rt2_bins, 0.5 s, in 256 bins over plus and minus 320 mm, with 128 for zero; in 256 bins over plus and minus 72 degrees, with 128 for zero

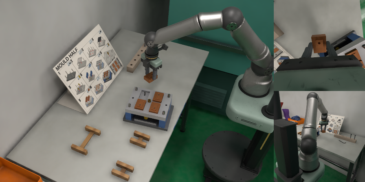R 555 237 980, -2 1 -100, -92 39 2, 44. Base. Camera 140 1263 1991, 30 -63 -72, -90 -43 0

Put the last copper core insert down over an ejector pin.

0 121 173 142 131 129 178 177 128 128 128
